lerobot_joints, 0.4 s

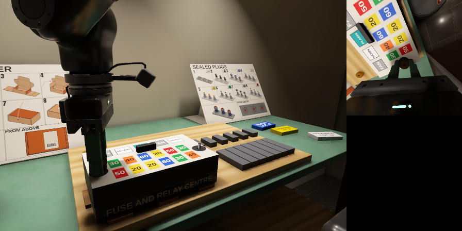R joints -53 43 87 0 50 166, 413 361 104, 0 0 -100, -92 38 0, 26. Torso joints 466. Camera 71 415 270, 83 -50 -25, -51 -86 0
{"j1.pos": -53.0, "j2.pos": 42.7, "j3.pos": 87.1, "j4.pos": 0.1, "j5.pos": 50.3, "j6.pos": 165.6, "grip.pos": 24, "t1.pos": 465.8}

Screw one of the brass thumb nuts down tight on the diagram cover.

{"j1.pos": -53.1, "j2.pos": 42.9, "j3.pos": 87.0, "j4.pos": 0.1, "j5.pos": 50.2, "j6.pos": 162.2, "grip.pos": 37, "t1.pos": 465.8}
